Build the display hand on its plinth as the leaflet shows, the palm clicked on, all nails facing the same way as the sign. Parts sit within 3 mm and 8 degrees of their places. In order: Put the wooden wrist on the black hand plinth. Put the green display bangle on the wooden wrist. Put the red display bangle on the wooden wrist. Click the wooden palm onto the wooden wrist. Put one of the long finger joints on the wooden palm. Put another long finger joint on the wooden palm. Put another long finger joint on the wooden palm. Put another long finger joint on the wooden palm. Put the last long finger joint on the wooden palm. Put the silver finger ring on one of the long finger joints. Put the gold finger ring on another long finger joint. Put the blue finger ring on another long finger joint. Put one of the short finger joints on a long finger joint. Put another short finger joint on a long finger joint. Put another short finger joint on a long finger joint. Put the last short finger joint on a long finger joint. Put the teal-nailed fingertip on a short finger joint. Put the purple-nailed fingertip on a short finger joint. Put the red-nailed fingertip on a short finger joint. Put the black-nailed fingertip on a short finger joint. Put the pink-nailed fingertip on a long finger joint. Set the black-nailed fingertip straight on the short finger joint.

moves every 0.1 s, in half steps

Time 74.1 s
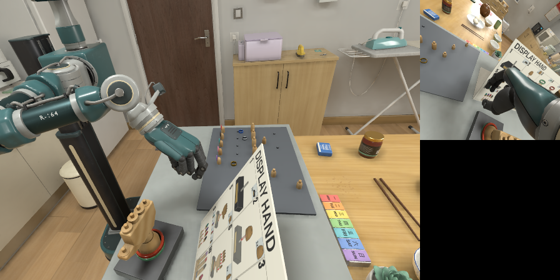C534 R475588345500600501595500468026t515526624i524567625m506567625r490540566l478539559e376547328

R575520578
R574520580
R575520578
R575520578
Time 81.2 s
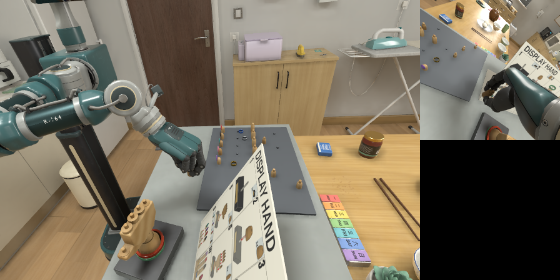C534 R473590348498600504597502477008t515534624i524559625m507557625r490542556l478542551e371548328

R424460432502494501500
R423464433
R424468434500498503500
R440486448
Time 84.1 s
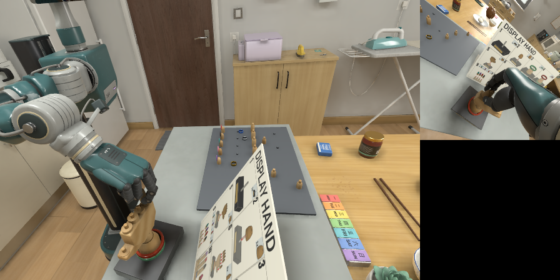C534 R451588328500600501598500480009t516534624i524559625m507557625r490542556l478542551e345546335

R500506503
R500504503
R500504503
R500504503
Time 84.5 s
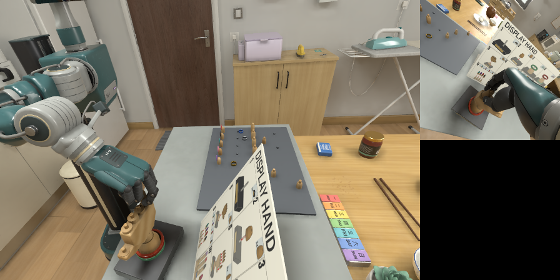C534 R451590328500600501598500480009t516534624i524559625m507557625r490542556l478542551e345546335

R500504503
R499504502
R500500503
hold
hold
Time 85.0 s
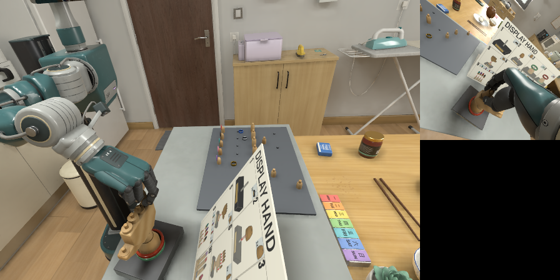C534 R451590328500600501598500480009t516534624i524559625m507557625r490542556l478542551e345546335

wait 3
Rt501508497m499498499
R499500502t500504499i500497499m500499500
Rt500499500i500501500m501500500
Rm501501500
Rt500498500i499502500m500502500
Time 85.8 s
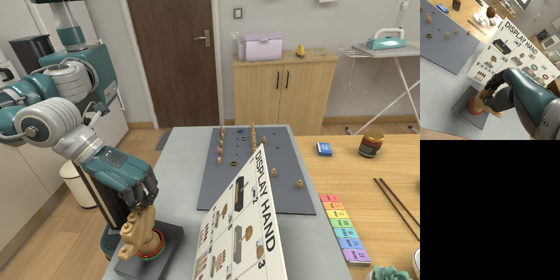C534 R451590328500600501598500480011t516533624i524561626m507557625r490542556l478542551e345546335

Rt500498500i500502500m500503500
Rt500496500i500504500m500505500
R500498503t500495500i500505500m500508500r500500503l501498502
Rr500499504l500499503
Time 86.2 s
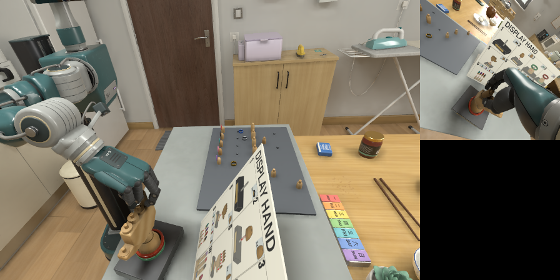C534 R451590328500600501598500480022t516528624i524566626m507564625r490542557l478541552e345546335

Ri500502500r500498507l501498506
Rr500500504
Rr500500504l500500503
Rr500500502l500500502
Rl500500502
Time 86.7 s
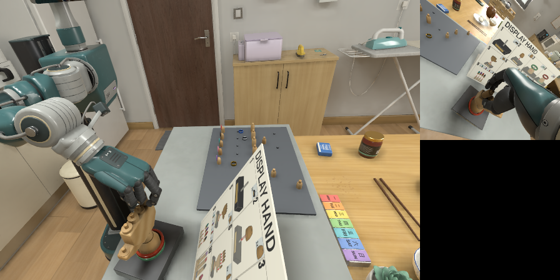C534 R451590328500600501598500480025t515527624i524567626m507567626r490541564l478540558e345546335

Rr500500502
Ri500501500m499501500r500500502
R500482503r500499501
R500460503r500499501
R511446515
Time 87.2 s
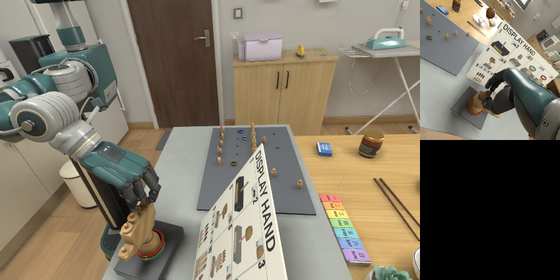C534 R451586328500600501598500480026t515527624i524567626m506568626r490540566l479539559e346546335

R526444531
R546468551500502500500
R563504568500506500500
R572526579499506502500
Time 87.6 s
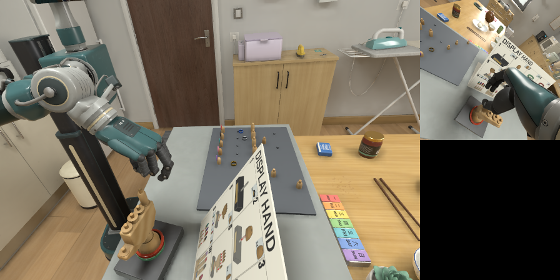C534 R460580338500600501598500478026t515527624i524568626m506568626r490540566l479539559e356545331

R575532581499508502500
R572532581500508500500
R571530580500508497500
R571530580498508499500
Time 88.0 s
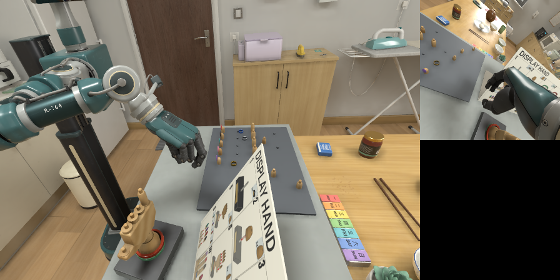C534 R477587355500600501596500473026t515527624i524568626m506568626r490540566l479539559e377547328

R571530580498508499500
R571530580500506500500
R569530579500506500500
R568530580498508499500e604522529
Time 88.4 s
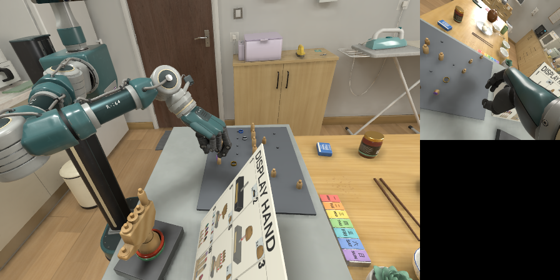C534 R493594371499600501595501468026t515527624i524568626m506568626r490540566l479539559e402553330

R568530580498508499500e603520539
R571528580498508499500e598520545
R569530579500508500500e596520554
R569530579498508499500
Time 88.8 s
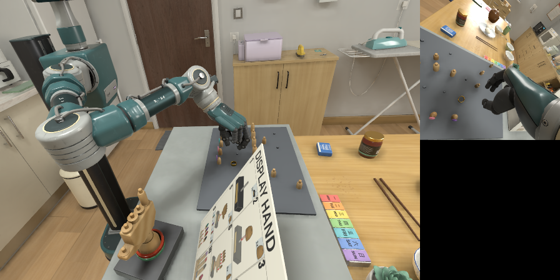C534 R508601388499600500592501462026t515527624i524568626m506568626r490540566l479539559e425557341

R569530579500508497500
R567532579500506497500
R563536573498504499500
R546540553
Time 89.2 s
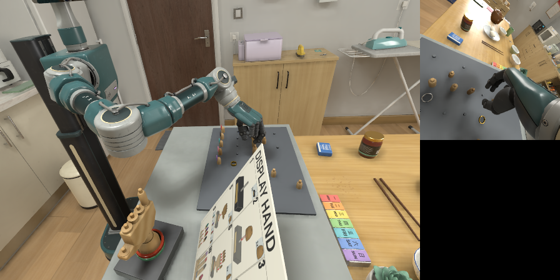C534 R524608404500600500591500458026t515527624i524568626m506568626r490540566l479539559e442562356

R525546529
R506534511
hold
hold
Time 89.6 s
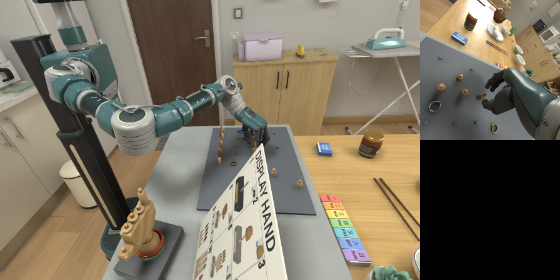C534 R527615408500600500590500457026t515527624i524568626m506568626r490540566l479539559e445566360

hold
hold
R499500502
Re500492497
hold
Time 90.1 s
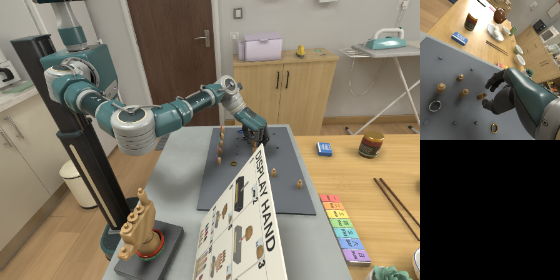C534 R527615408500600500591500458026t515527624i524568626m506568626r490540566l479539559e445565360

hold
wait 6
R496498502
hold
hold
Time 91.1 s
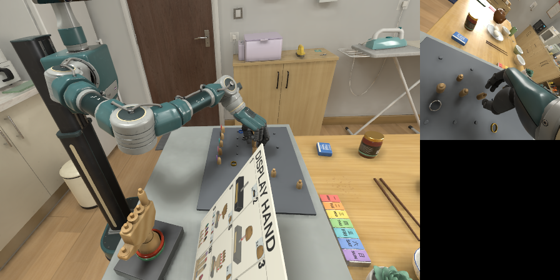C534 R527615408500600500590500457026t515527624i524568626m506568626r490540566l479539559e445565360

hold
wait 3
R499518502
R499538502
R499544502
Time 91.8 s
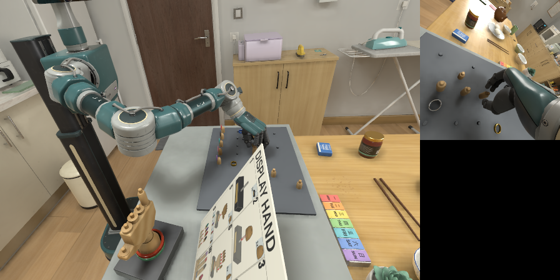C534 R527621408500600500590500457026t515527624i524568626m506568626r490540566l479539559e445566360

R499536502
R496520502
hold
R499498502
hold
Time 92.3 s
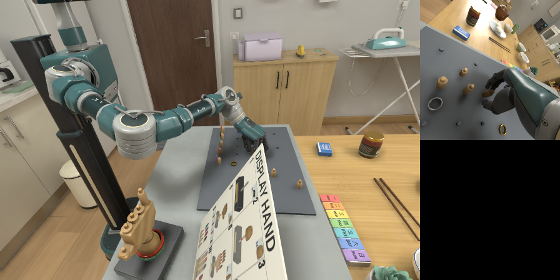C534 R527624408500600500590500457026t515527624i524568626m506568626r490540566l479539559e444569360

Rt500503500i500496500m500497500
Rt500505500i500494500m500494500
Ri500494500
Rt499504500i500494500m500494500
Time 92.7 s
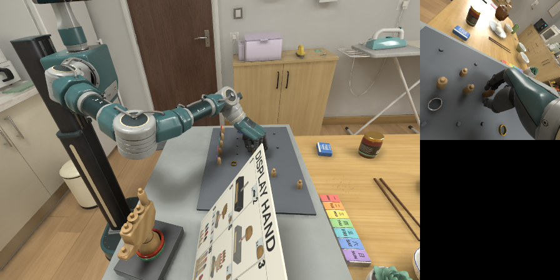C534 R527625408500600500590500457016t516531624i524562626m506562626r490540566l479539559e444569360

Rt499504500i500494500m500494500
Rt500504500
Rt500501499i500498499m500499499
Rt501505498i499496498m500498498r500500499
